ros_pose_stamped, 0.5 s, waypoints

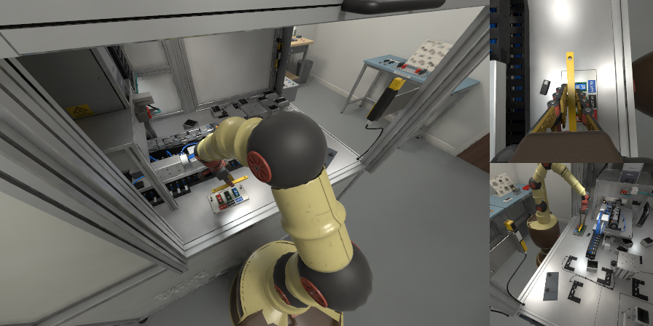R 497 15 109, 2 -30 -95, -100 -2 -2, 15. Base. Camera 46 158 795, 59 -29 -75, -44 -90 0
pose: {position: {x: 0.4973, y: 0.0149, z: 0.1086}, orientation: {x: 0.703, y: -0.694, z: 0.117, w: 0.101}}
gripper: {position: 0.0150}
base: {forward: 0.0000, left: 0.0000, turn_left: 0.000}

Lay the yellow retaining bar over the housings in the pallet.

pose: {position: {x: 0.4978, y: 0.0402, z: 0.0886}, orientation: {x: 0.701, y: -0.697, z: 0.107, w: 0.108}}
gripper: {position: 0.0004}
base: {forward: -0.0001, left: 0.0000, turn_left: 0.000}
